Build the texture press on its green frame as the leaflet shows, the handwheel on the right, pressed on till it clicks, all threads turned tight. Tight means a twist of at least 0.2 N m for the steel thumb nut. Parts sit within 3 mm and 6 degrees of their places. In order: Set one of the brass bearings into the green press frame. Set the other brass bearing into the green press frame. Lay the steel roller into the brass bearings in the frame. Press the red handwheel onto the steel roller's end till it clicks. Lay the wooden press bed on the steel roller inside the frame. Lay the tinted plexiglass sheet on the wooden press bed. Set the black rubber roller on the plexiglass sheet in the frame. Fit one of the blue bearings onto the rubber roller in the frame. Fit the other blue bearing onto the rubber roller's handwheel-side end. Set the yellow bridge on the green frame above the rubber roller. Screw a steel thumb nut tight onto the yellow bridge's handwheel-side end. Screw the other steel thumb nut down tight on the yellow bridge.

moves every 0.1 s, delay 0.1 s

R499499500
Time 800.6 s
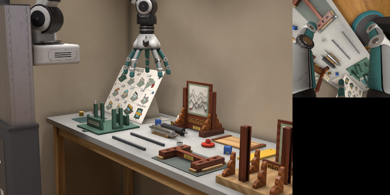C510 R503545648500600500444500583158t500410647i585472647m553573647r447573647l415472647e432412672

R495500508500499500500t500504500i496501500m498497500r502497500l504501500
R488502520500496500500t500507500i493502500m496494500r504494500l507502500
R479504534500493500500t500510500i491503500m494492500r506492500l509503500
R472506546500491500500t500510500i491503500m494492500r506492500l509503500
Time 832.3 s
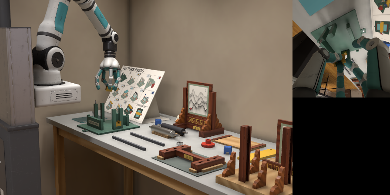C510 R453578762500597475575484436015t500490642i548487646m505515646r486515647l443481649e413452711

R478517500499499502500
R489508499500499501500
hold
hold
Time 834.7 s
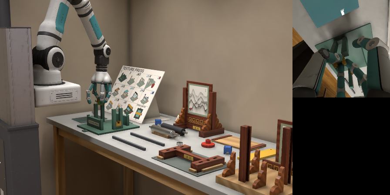C510 R444594762496599490577496436015t500492640i550486646m506516646r487517647l443481649e414453713

Rt500500501r506490495l499500500
hold
R500499498t500499501m494500498r505490495
R501495498
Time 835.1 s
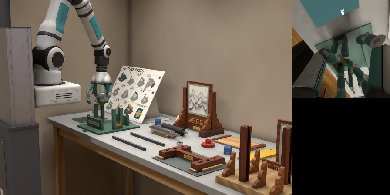C510 R444594762496599490577496436015t500493640i560484645m506516646r487517647l442481649e414453713

R501491498
R501486498
R501484497r507494496
R501485497t500503498
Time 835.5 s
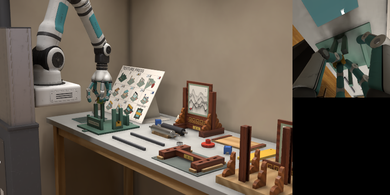C510 R444591762496599490577496436016t500490642i560484645m504517646r485514646l442481649e412452711

R501490498
hold
hold
hold
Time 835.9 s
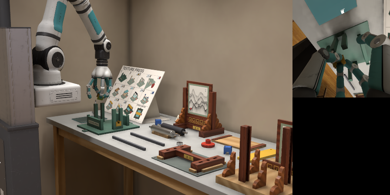C510 R445587761496599490577496436016t500490642i560484645m504517646r485515646l442481649e411450708

hold
R492491503500500499500
R481484507499500498500
R466485513498500497500
R454491517498500496500
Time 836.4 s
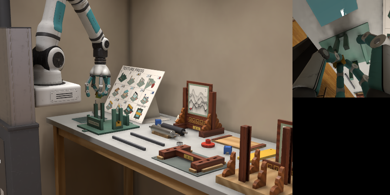C510 R441584763498599489577495436016t500490642i560484645m504517646r485515646l442481649e408450706

R449499520498500496500
R448506521499500496500
R451517520499500496500
R454527518499500496500
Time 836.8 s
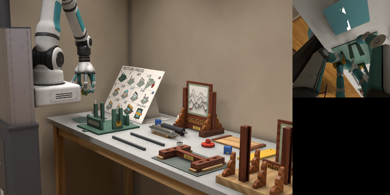C510 R421583772504599486576488436016t500490642i560484645m504517646r485515646l442481649e402450709

R459535516498500496500
R463540514498500497500
R468544513499500497500
R472545511500501497500
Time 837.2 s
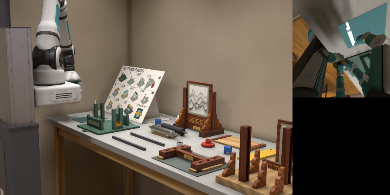C510 R403597780511598483575481437016t500490642i560484645m504517646r485515646l442481649e396457726

R479540507500500498500
R487533504500500499500
R494523502
R498514500
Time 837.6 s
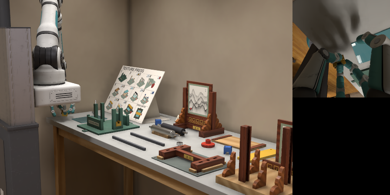C510 R393616784515597482574477437016t500490642i560484645m504517646r485515646l442481649e390469743

R500506498500500500500
hold
hold
hold
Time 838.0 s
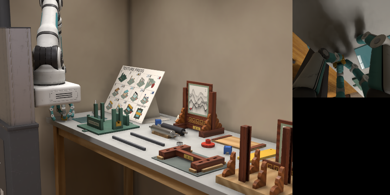C510 R393619784515597482574477437016t500490642i560484645m504517646r485515646l442481649e390470744

Rt500490500m504506500r496506499
Rt500490498
Rt500490498m504506500
Rt500498500m504506499r496506499
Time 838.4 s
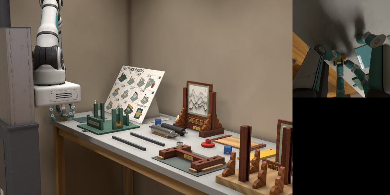C510 R393619784515597482574477437028t500482640i560484645m507521646r482519645l442481649e390470744

Rt500499504i500498501m507504500r496509501l499500499
Rt500499505m510504501r495510501l498499498
Rt500498504i500498501m510504501r496510501
Rt500499503m507503501r497506501
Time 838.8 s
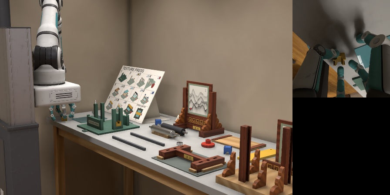C510 R393619784515597482574477437042t500479644i560482646m515526646r478528646l441481648e390470744

Rt500499502
Ri500499500
Rr500501500
hold
R500498500t500493500i498501500m500499500r502499500
R499491500i494502500m498496500r504496500l504502499
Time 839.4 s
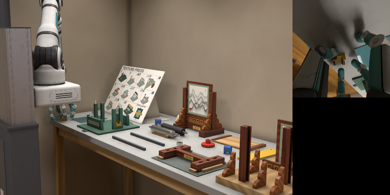C510 R393619784515597482574477437049t500478647i560481646m520528646r476533647l440480647e390470744

R499484500501502500500i491503500r505493500l507503499
R499483498504507501500i490503500m497496500r503496500l510503500
R500487496506512502500i489503500r503496500l510503500
R500490495508516503500i489503500r503496500l511503500
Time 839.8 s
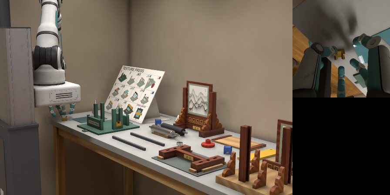C510 R392613784513598484569480431046t500471647i551484646m518524646r480527647l448483647e390466740

R500492494509518504500i489504500l511504500
R500493494508518504500i489504500l511504500
R500493494507518504500i489504500l511504500
R500494494506516504500i489503500l511504500
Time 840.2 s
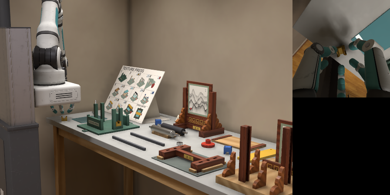C510 R392610782505600494550492414042t500471647i538488646m517523646r483524647l461487647e393461734

R501495495505512504500t500501500i499500500m499499500r501499500l502501500
R501497497503507502500t500505498i496501498m496494497r504494497l504501498
Rt500500499i499501500m500501500r499500500l502500500
Rt500499501i496501501m501502501r499501501l504501501
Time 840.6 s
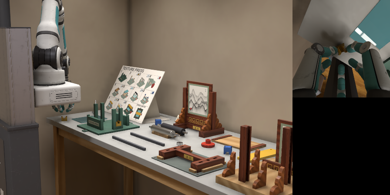C510 R392609781500600500536500407036t500474646i531490646m515520645r485521645l468490646e394458729

Rt500497501l503501501
R500501499t500500501i499500500m500499500r501500500l501500500
R500509499501504501500t500499500i498501500m501500500r500501500l502501500
R501518499501508501500l502501500
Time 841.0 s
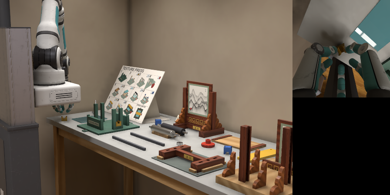C510 R392610781500600500535500406040t500471647i529490647m516523646r484523647l470490647e394458729

R502522499500507500500
R501521499m500501500
R500516499500501500500
R500510499t500501500
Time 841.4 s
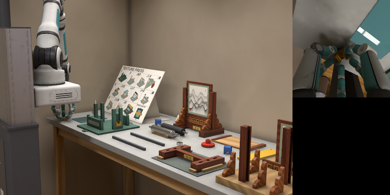C510 R392619781500600500528500404042t500470647i527491647m517523646r483523647l472491647e394463737

R500505499
hold
R500499499
hold
Rt500502500i498501500m499499500r501498500l502500500
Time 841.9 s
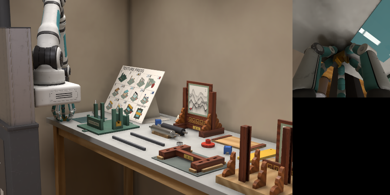C510 R392621781500600500527500404042t500471647i527491647m517523646r483524647l472491647e394465739

Rt500505500i495502500m497496500r503496500l505501500
Rt500505500i494502500r503496500
Rt500505500i494502500m497496500r503495500l505502500
Rt500505500i494502500m497496500r503495500l505502500
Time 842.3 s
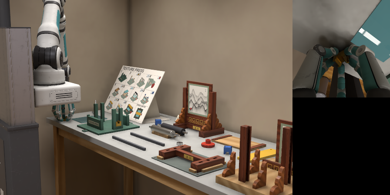C510 R392621781500600500527500404033t500476647i523493647m515520647r486520647l476492647e394465739

Rt500505500i494502499m497496500r503495500l505502500
Rt500505500i498500499m497496500r503495500l506502500
Rt500500499m497496499r504495499l501500499
Rt500504497i494501497m498496497r503496497l505501497
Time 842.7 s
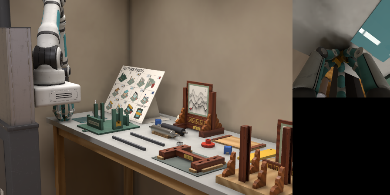C510 R392621781500600500527500404024t500480648i519495647m512517647r488516648l481495648e394465739

Rt500511494i486504493m494490493r507490492l512503493
Rt500517492i480506490m491486491r510485489l518505490
Rt500518491i481505489m491486491r510484489l519505489
Rr508484490
